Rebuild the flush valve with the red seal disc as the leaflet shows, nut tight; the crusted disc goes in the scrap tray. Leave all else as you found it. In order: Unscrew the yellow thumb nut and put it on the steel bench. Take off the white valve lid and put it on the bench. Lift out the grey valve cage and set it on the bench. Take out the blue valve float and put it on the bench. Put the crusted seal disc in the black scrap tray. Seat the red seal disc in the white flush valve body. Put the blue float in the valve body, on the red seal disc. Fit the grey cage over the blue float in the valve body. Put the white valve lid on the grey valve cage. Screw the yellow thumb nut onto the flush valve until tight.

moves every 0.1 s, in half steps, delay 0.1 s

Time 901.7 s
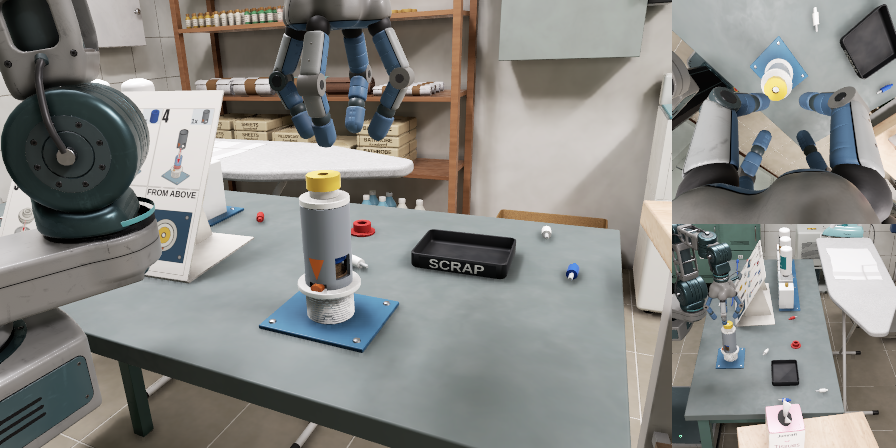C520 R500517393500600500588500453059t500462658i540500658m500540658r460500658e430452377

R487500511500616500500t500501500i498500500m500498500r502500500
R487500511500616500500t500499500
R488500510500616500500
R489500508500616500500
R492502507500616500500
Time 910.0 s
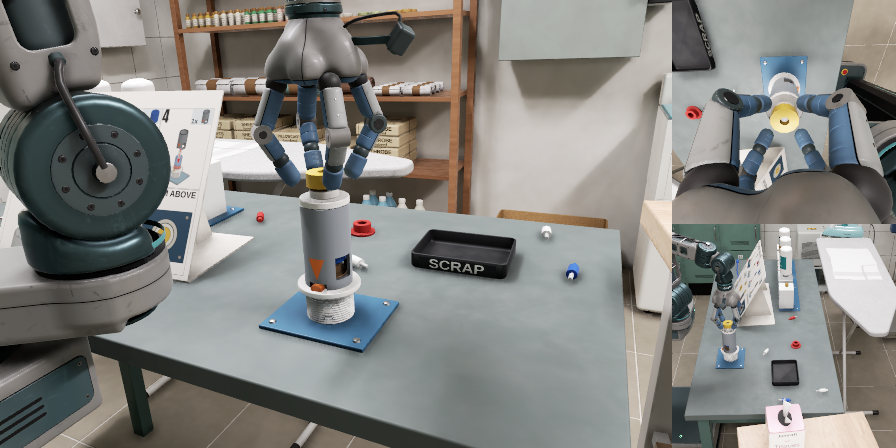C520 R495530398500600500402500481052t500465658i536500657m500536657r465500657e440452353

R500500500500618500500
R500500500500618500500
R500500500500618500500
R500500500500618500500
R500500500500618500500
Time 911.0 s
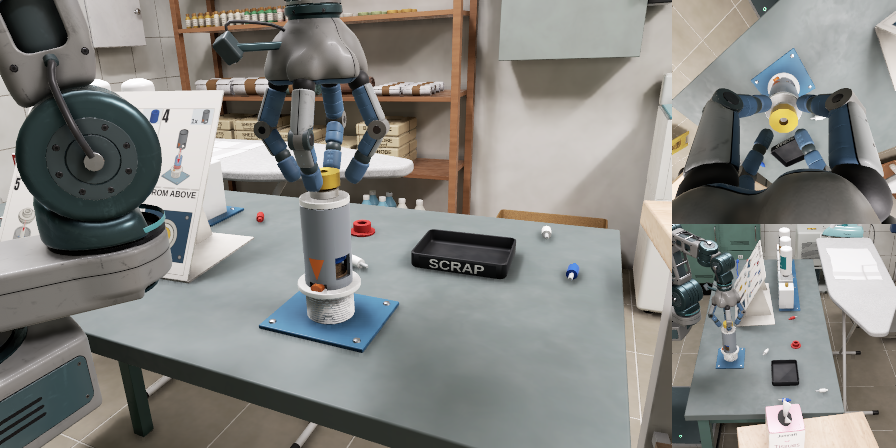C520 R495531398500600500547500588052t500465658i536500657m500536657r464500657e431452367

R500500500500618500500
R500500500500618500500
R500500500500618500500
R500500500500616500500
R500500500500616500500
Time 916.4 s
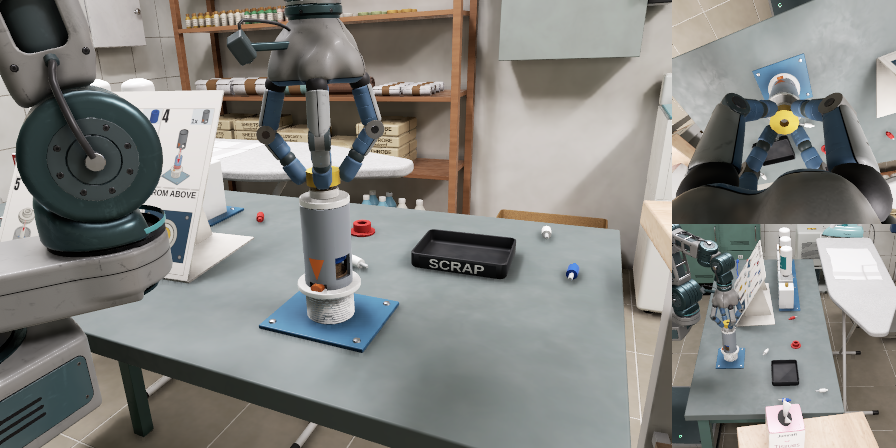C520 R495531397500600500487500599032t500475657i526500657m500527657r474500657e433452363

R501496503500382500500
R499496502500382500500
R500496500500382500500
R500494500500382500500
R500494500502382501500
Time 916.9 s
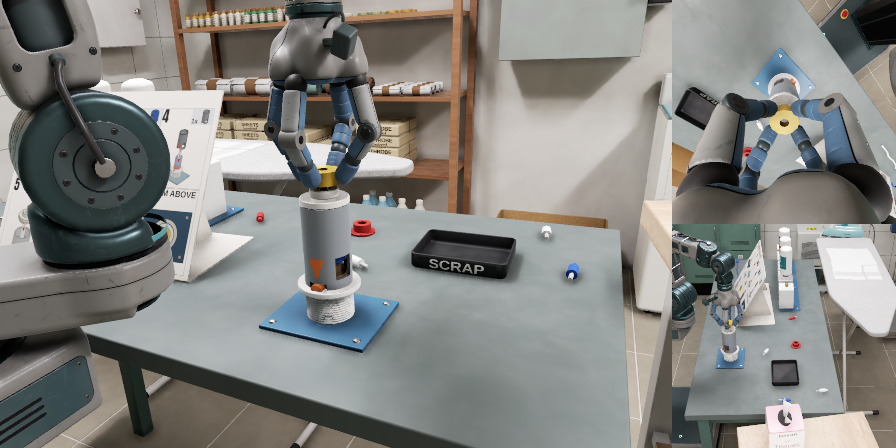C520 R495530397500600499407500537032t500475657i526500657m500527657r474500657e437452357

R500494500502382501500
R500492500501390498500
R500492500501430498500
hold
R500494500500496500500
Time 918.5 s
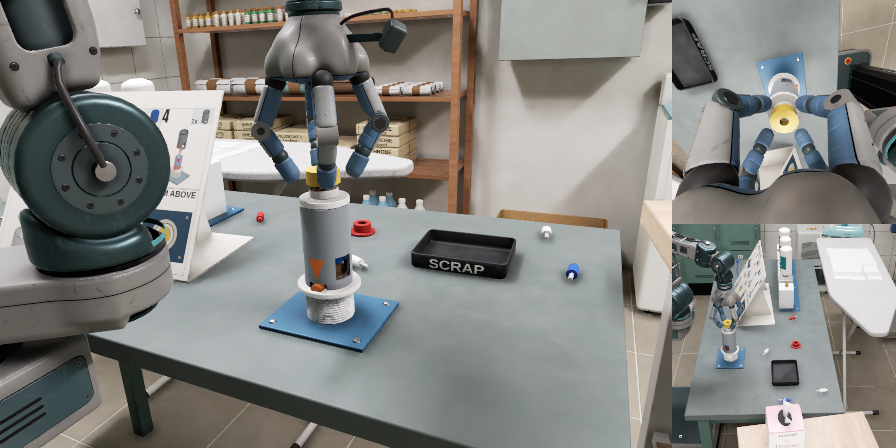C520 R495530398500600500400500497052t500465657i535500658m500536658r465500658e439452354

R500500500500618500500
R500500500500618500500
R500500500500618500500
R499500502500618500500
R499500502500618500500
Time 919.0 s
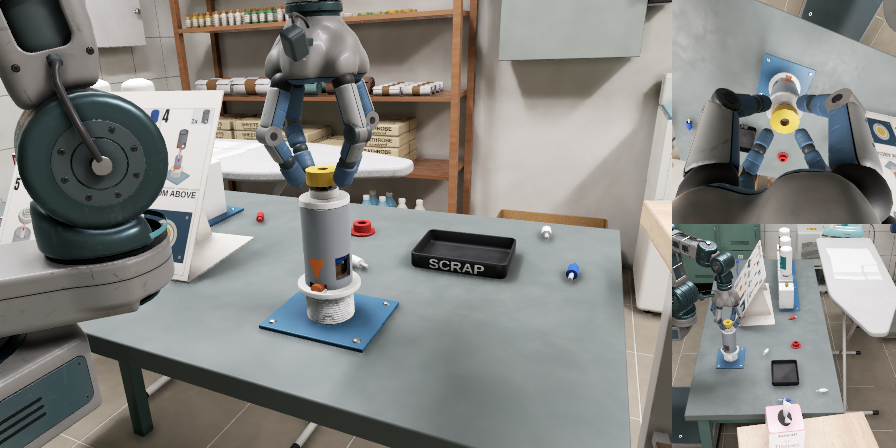C520 R495530398500600500450500587052t500464657i535500658m500536658r465500658e434452360

R500500500500618500500
R500500500500616500500
R500500500500616500500
R500500500500618500500
R500500500500618500500
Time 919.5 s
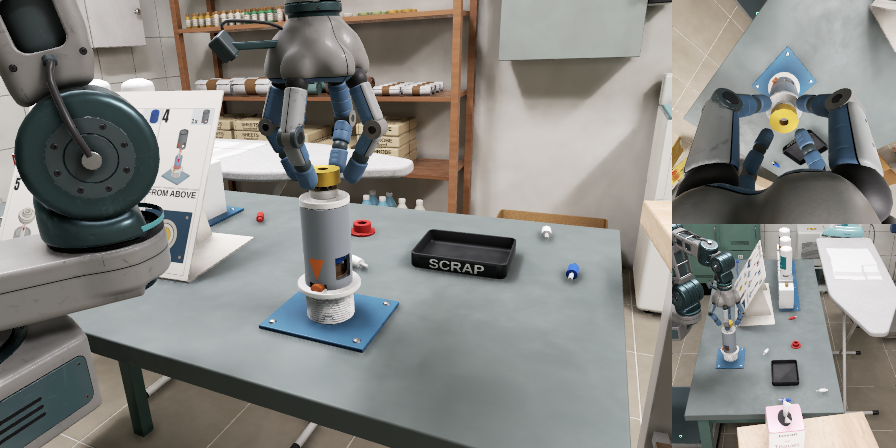C520 R495530398500600500552500585052t500464657i535500658m500536658r465500658e430452367

R500500500500618500500
R500500500500618500500
R500500500500618500500
R500500500500616500500
R500500500500616500500
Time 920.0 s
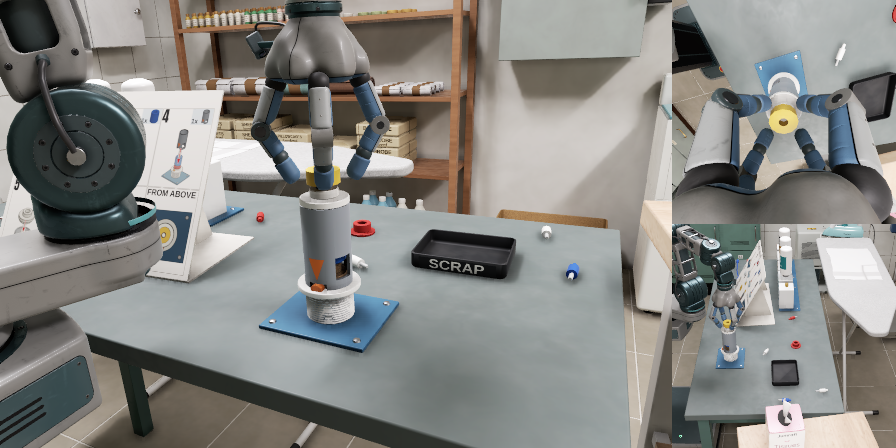C520 R495530398500600500600500495052t500464657i535500658m500536658r465500658e427452375

R500500500500618500500
R500500500501618498500
R500500500501618498500
R500500500500618500500
R500500500500618500500
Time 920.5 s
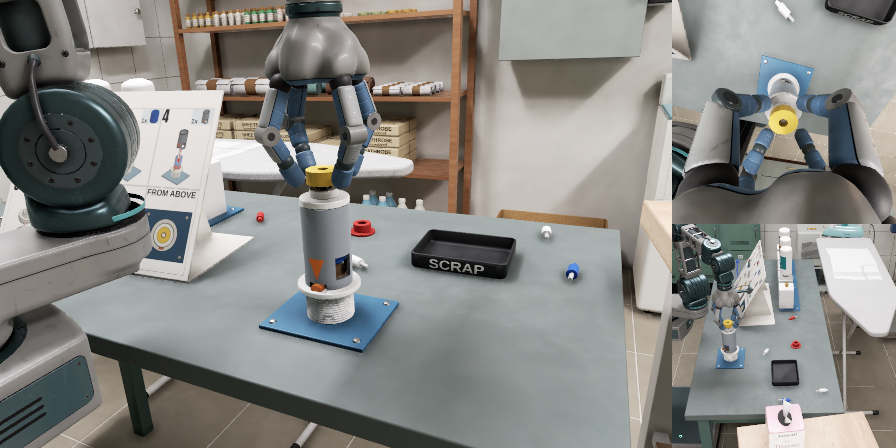C520 R495530398500600500544500410052t500464657i535500658m500536658r465500658e426452382

R500500500500616500500
R498500499500616500500
R500500500500618500500
R500500500500618500500
R500500500500610500500
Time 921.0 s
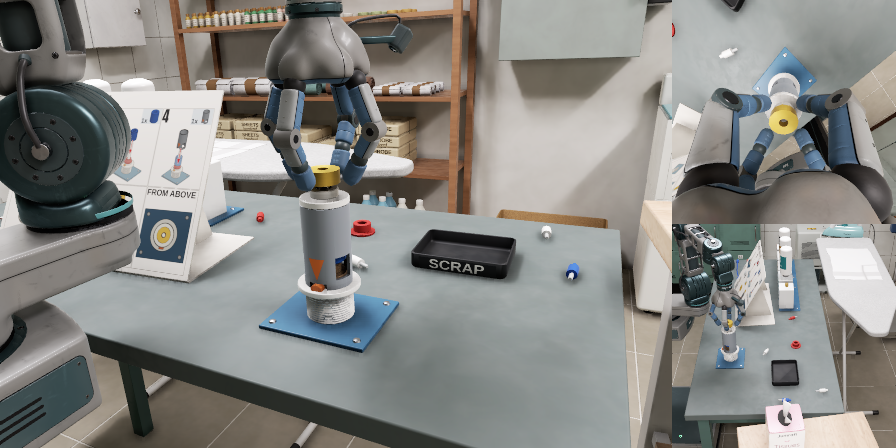C520 R495530398500600500442500418052t500464657i535500658m500536658r465500658e425451386

R500500500500570500500
R500500500500528500500
hold
hold
hold
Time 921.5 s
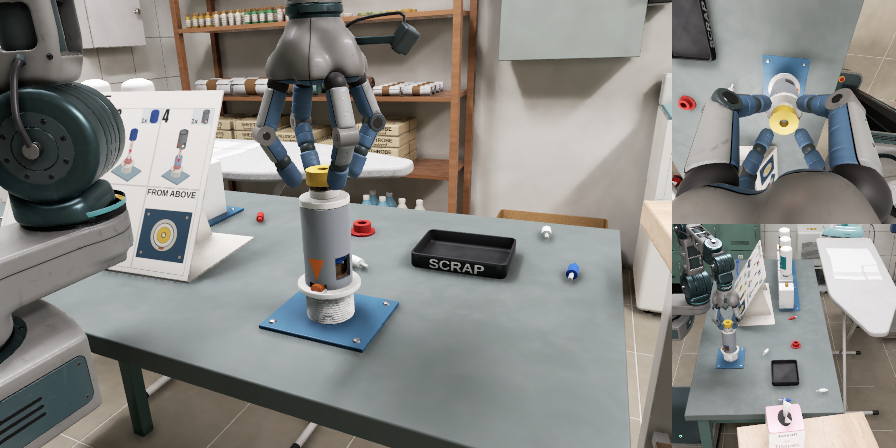C520 R495530397500600500409500459052t500464657i536500658m500536658r465500658e425451388

R499500502500496500500t500512500i488500500m500487500r512500500
hold
R500498500500496500500t500512500i487500500m500487500r512500500
Rt500502499i498500499m500497498r504500499
Rt500506496i490500495m500488494r510500495
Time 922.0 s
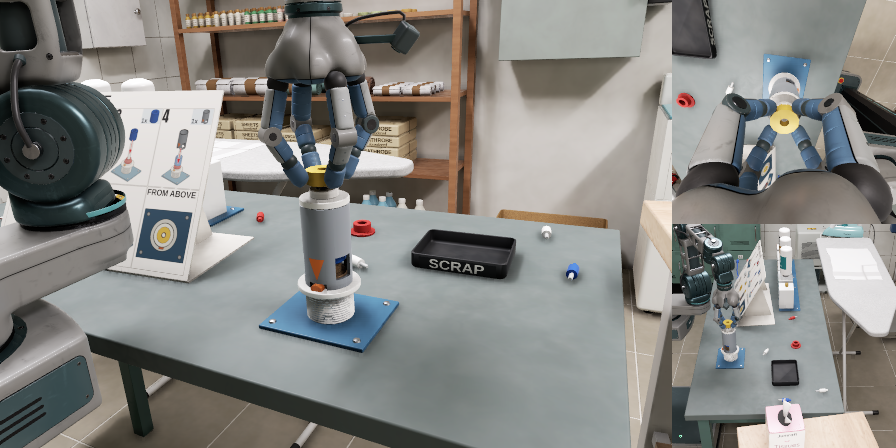C520 R495530398500600500410500457036t500473659i528500659m500528659r473500659e425451388

R500502500500492500500t500512493i481500490m500480489r518500490
R500500500500454500500t500515493i476500488m500475488r523500488
R500498500500410500500m500476488
R500498500500386500500
R500498500500382500500e502502479
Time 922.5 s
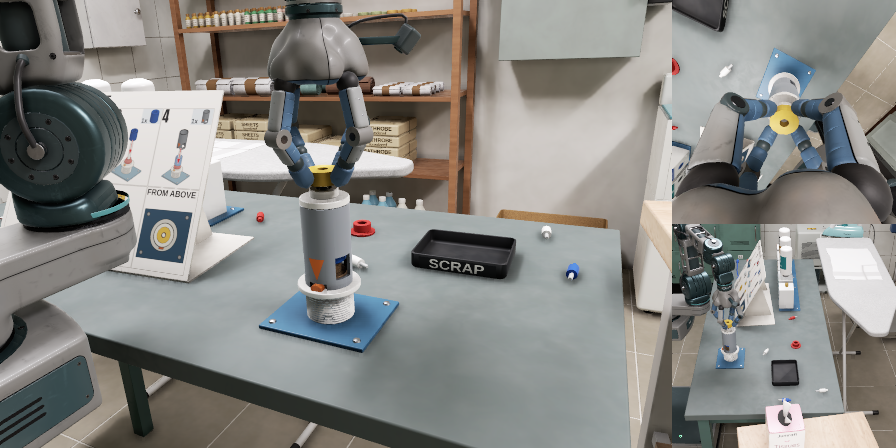C520 R495531398500600500436500423033t500474657i527500658m500527658r474500657e425451387

R500498500500382500500
R501498498500382500500
R500498500500382500500
R502498501500382500500
R502498501502382501500
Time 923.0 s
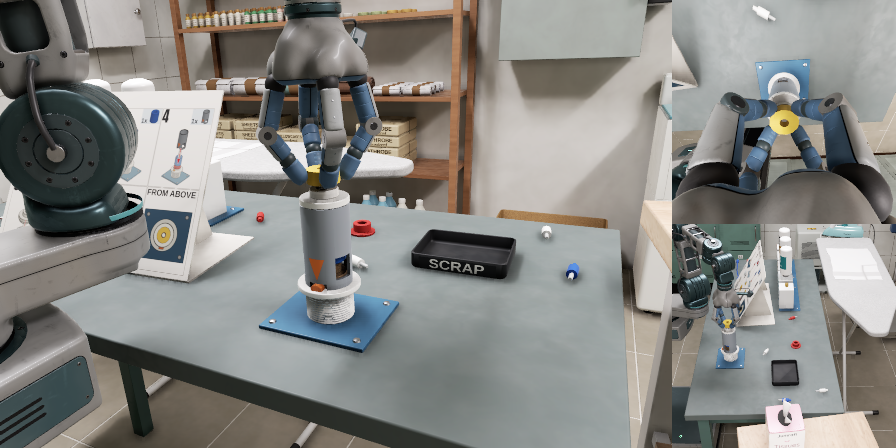C520 R495530398500600499537499407033t500474657i526500657m500527658r474500657e425452382

R502498501502382501500
R502498501500382500500
R502498501500382500500
R502498501500382500500
R502498501500382500500
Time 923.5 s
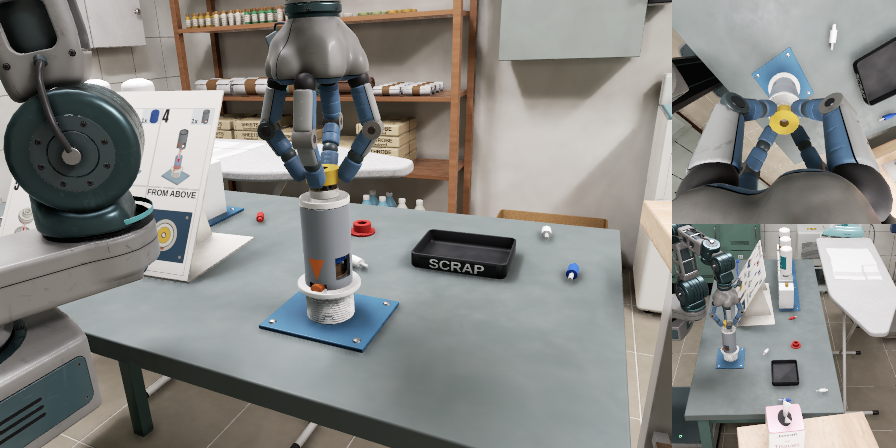C520 R495530398500600500599500488033t500474657i526500657m500526658r474500657e427452376

R502498501500382500500
R502498501502382501500
R502498501502382501500
R502498501500382500500
R502498501500382500500
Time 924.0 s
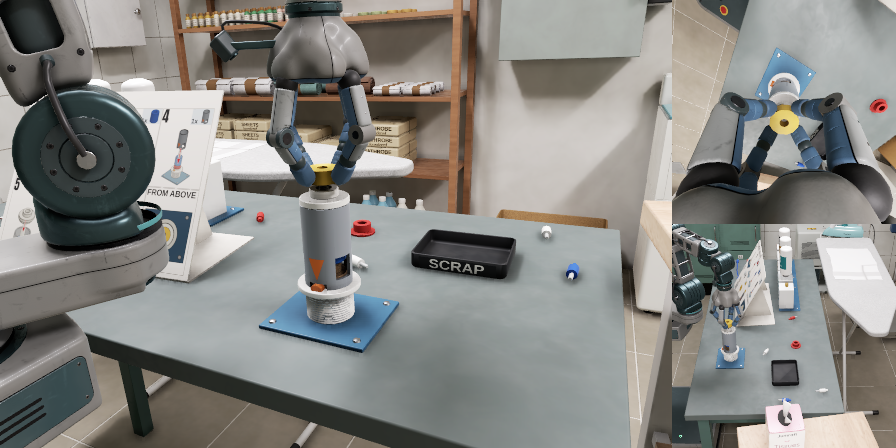C520 R495530397500600500559500581033t500474657i527500657m500526658r474500657e430453369

R500498500500382500500
R500498500500382500500
R500498500500382500500
R500498500500382500500
R500496500500382500500
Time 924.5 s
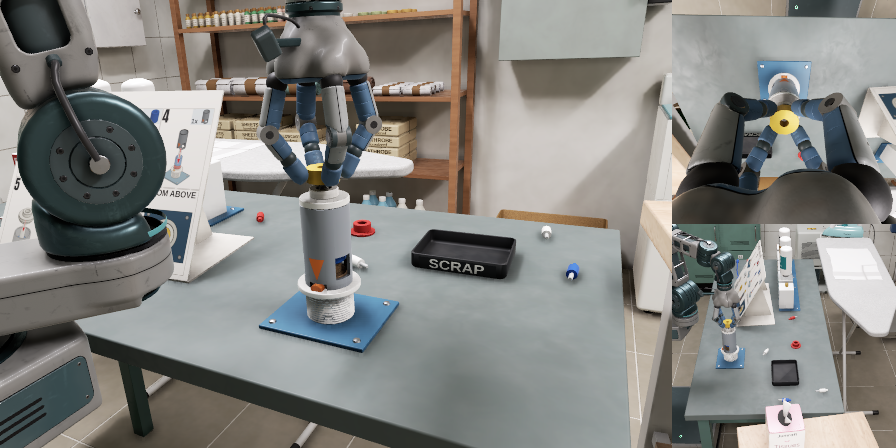C520 R495530398500600500457500590033t500474657i526500657m500527658r474500657e434453362

R500496500500382500500
R500496500500382500500
R500494500500382500500
R500494500500382500500
R500494500502382501500
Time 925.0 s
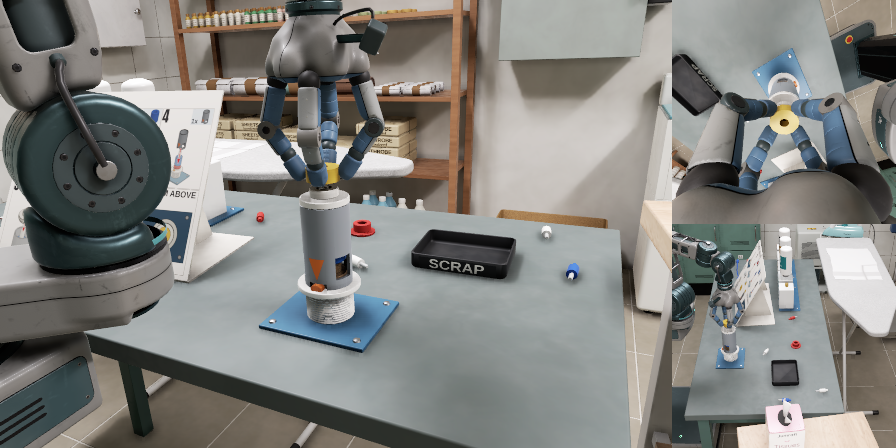C520 R495530398500600499400500505033t500474657i527500657m500527658r474500657e438452355

R500492500502390501500
R500494500500430500500
R500500500
R500502500500496500500
hold
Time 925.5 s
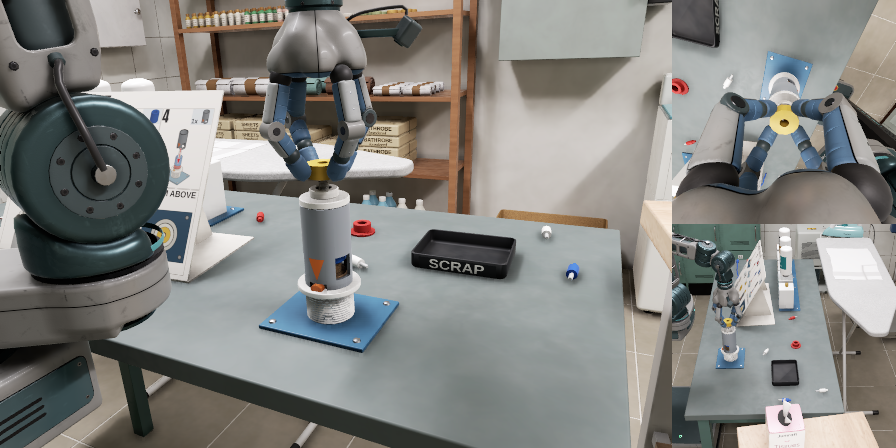C520 R495529398500600500417500445033t500474657i526500657m500526658r474500657e441452351

hold
R500478500500510500500
R504458500500518500500
R526468507500532500500
R552494514500544500500
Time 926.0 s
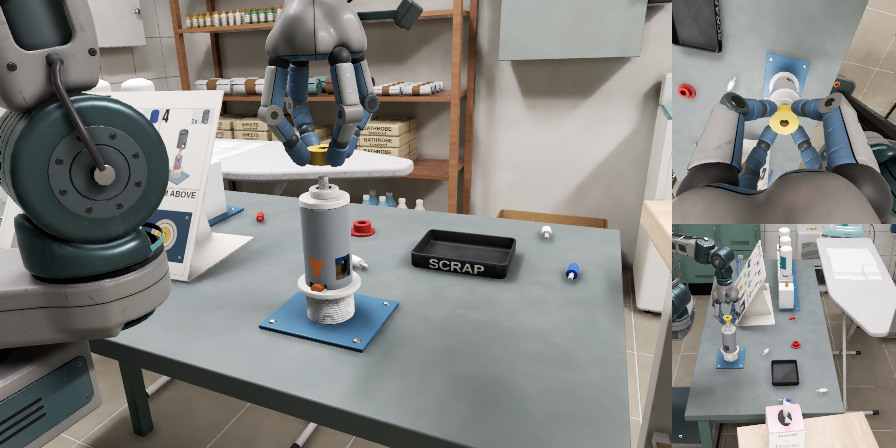C520 R497523398500600500410500456033t500474657i526500657m500526658r474500657e441452353

R575526521500550500500
R587548523500550500500
R589564524500550500500
R585574523501550498500
R576584520499550497500
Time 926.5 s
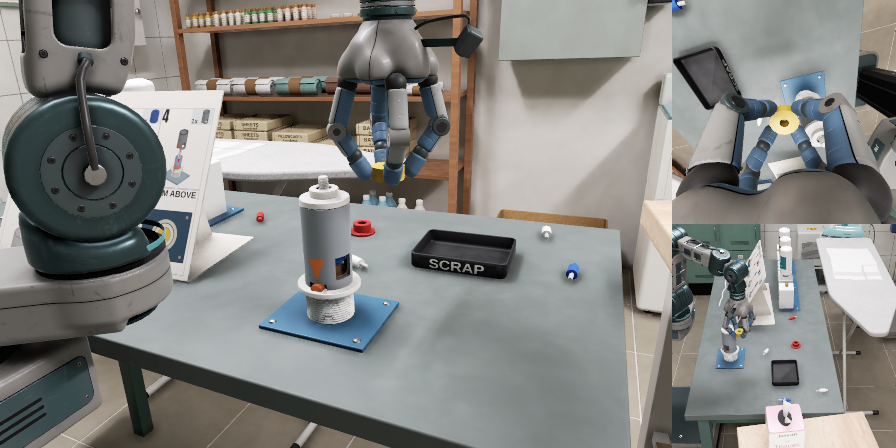C520 R516534403499600500400499495033t500474657i526500657m500526658r474500657e455452364

R566592517499550497500
R555600516501550498500
R545604513502550496500
R531606510500550496500
R517602507499546497500
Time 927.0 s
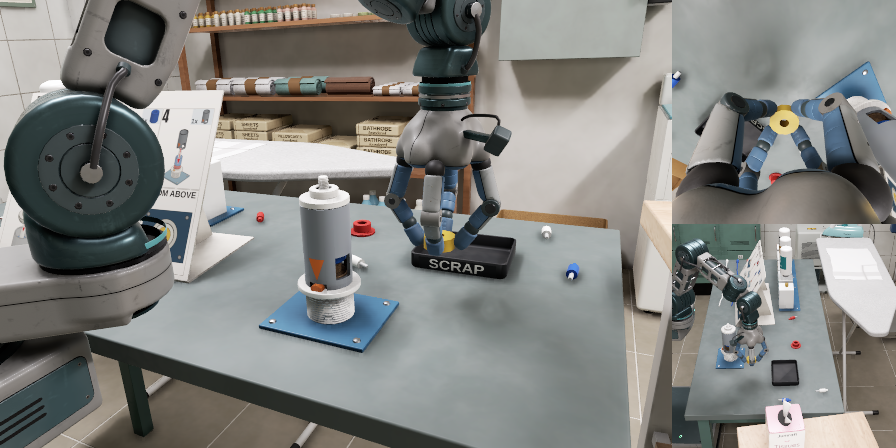C520 R532562407499600500410499544033t500474657i526500657m500526658r474500657e477461378

R505582503501534498500
R500556500501522498500
R500528500
hold
hold
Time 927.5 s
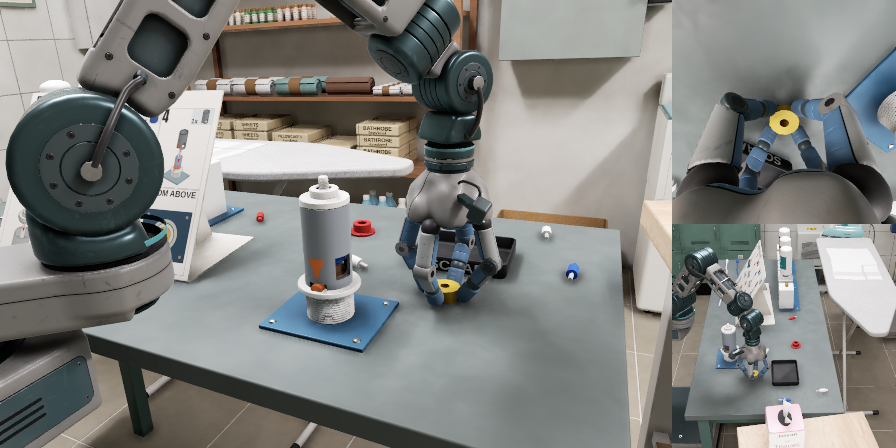C520 R533574408500600500420500560033t500474657i526500657m500526657r474500657e482465381

R500500500500502500500t500510496i482500492m500482492r517500492
R500500500500504500500t500503499i494500498m500494498r506500498
Rt500499500i501500500m500501500r499500500
R500496500t500497500i503500500m500503500r497500500
R500474500t500495500i505500500m500505500r495500500
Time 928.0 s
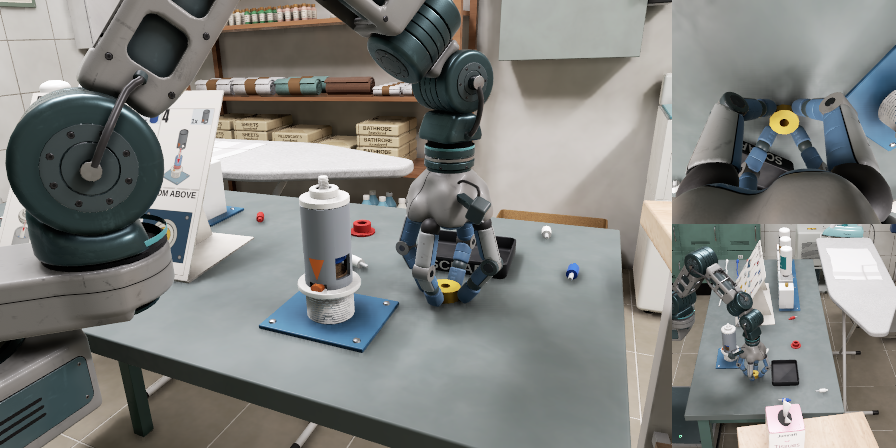C520 R533574408500600500421500561037t500472657i528500658m500528658r472500658e482465381

R498444499t500483500i517500499m500517499r483500499
R496412498500504500500t500484500i517500499m500517499r483500499
R492394498500506500500i512500500m500512500r488500500
R481388497500508500500
R468390492499508502500i501500500m500501500
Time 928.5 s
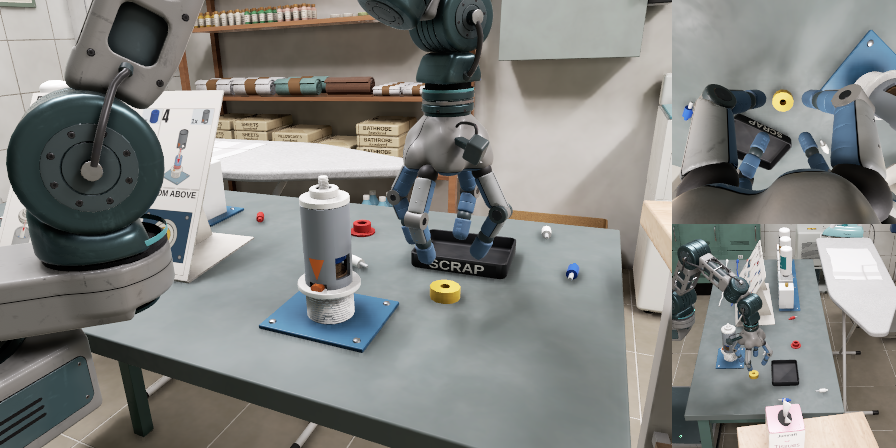C520 R532555407500600500422500563071t500455657i545500657m500545657r455500657e475460378

R451398485499508502500
R437406482499508502500
R423416479499508502500
R414426479499508502500
R404442476499508502500
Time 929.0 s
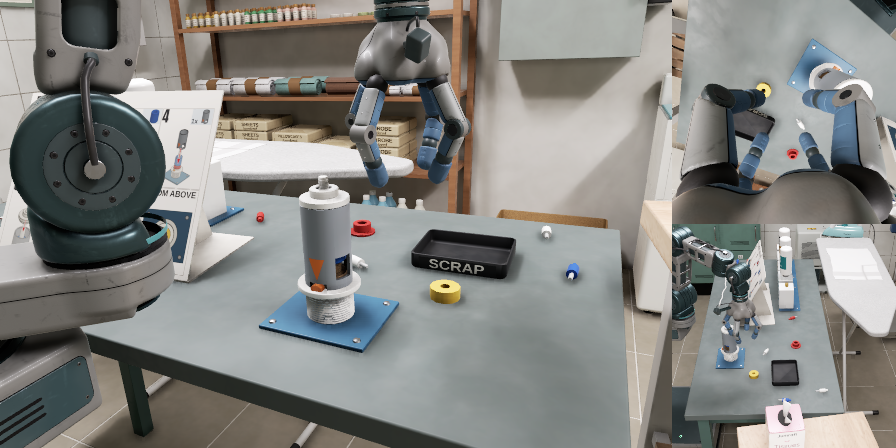C520 R516530403501600500427500569072t500454657i545500657m500545657r455500657e456452369

R400456474499508502500
R415480477499508502500
R434508483499508502500
R464544492498506504500
R486568497498506504500
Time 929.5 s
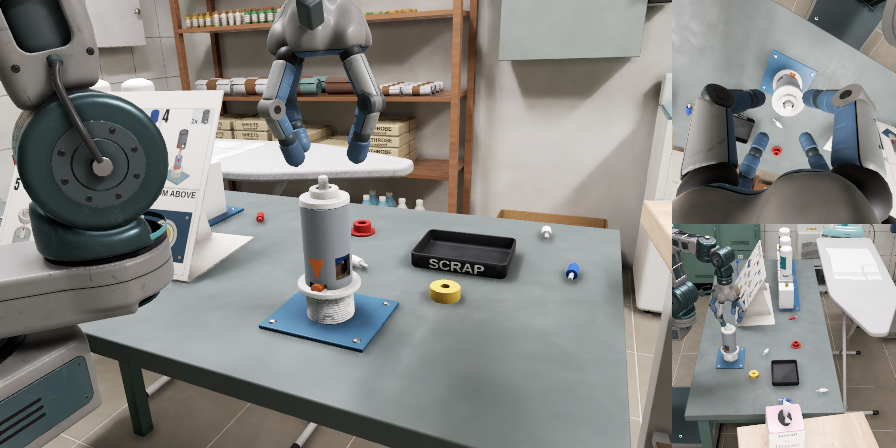C520 R495525398501600500433501574072t500454657i545500657m500545657r455500657e435452359

R498568499501508503500
R500552500502508501500
R500528500
R500510500
hold
